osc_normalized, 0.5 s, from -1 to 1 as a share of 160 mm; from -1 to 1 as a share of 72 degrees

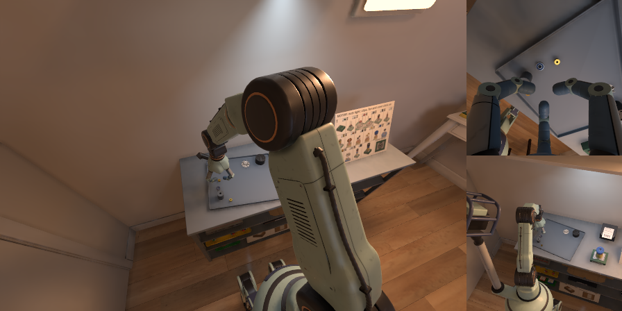R 463 122 901, 0 -1 -100, 37 -93 1, 30, tips 0 -24 133, 20 12 132, -20 11 133. Base. Camera 48 187 1515, 64 -20 -74, -30 -95 0

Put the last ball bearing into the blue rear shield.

[0.009, 0.084, -0.398, 0.001, -0.004, 0.209, 0.57, 0.000, 0.000, 0.000, 0.000, 0.000, 0.000, 0.000, 0.000, 0.000, 0.000, 0.000, 0.000]
